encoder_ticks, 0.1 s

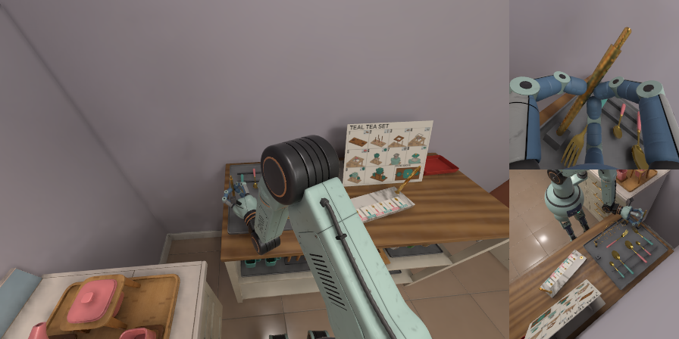R joints -24 45 126 -1 -88 86, 534 263 121, 91 42 0, 42 -91 1, 10, tips 0 -18 133, 6 5 133, -12 7 132. Torso joints 279. Base. Head -3 44. Camera 55 205 673, 72 -4 -69, -6 -100 0
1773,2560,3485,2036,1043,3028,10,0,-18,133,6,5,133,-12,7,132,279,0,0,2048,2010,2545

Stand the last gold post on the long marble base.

1773,2560,3485,2036,1043,3028,0,0,-11,128,-1,-1,125,-4,3,126,279,0,0,2048,2010,2545
